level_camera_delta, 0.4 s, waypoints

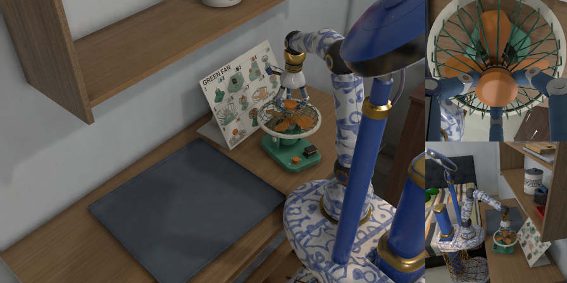R 240 975 1330, -1 100 0, 87 1 49, 45, tips 0 -30 145, 26 15 144, -26 16 144. Base. Camera 1190, -3 65 76, 100 4 0

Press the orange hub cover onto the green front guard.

R500496500499500499485t500538479i456475465m544474464 B500500500
